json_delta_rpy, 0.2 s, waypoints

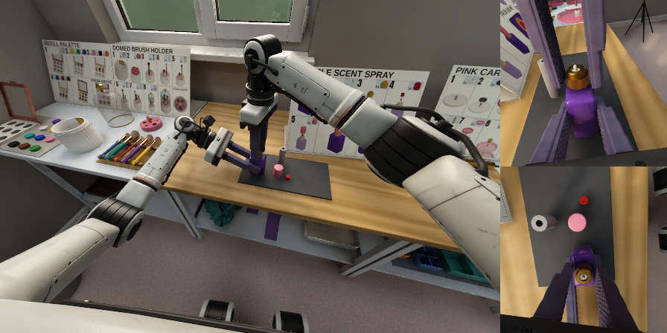R 539 32 95, 0 0 -100, -94 34 0, 34. L 539 32 37, -10 -90 -42, -99 11 0, 34. Base. Camera 149 10 444, 68 8 -73, 12 -99 0

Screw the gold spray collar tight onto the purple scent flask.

{"right": {"rotation": {"roll": 0.0, "pitch": 0.0, "yaw": 11.5}, "grip": 0.31}, "left": {"position": {"x": -0.1, "y": 0.3, "z": 0.0}, "grip": 0.19}}
